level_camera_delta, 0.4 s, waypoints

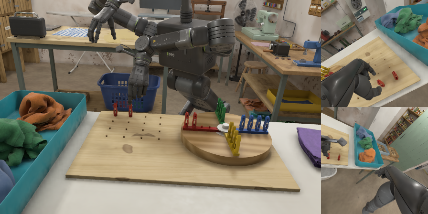R -246 237 1236, 0 100 0, -62 0 -78, 96, tips 15 -12 123, 21 106 124, 4 106 125, -13 107 122, -28 104 102. L -99 422 971, -16 99 0, 3 0 100, 22, tips 15 -21 124, 15 -73 125, 6 -43 74, -10 -40 66, -22 -39 59. Base. Camera 510, 2 42 91, 100 -4 0

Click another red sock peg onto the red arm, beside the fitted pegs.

L500536500500501499494t500496500i500505500m500500500r500500499l500500500 B500500500
